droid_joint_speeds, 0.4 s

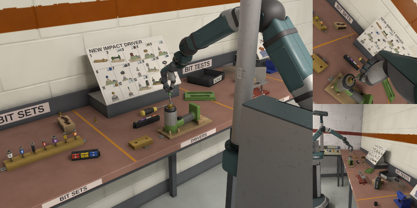R joints -90 30 89 24 -1, 46 642 220, 2 0 -100, -2 100 0, 6, tips 16 34 124, 21 55 125, 4 56 126. Torso joints 755. Base. Camera -744 -320 690, 55 74 -40, 79 -61 -4

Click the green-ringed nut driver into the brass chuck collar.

[0.00, 0.04, 0.04, -0.08, 0.00, 1.00, 0.000, 0.000, 0.000, 0.000, 0.000, 0.000, 0.000, 0.000, 0.000, 0.000, 0.000, 0.000, 0.000]
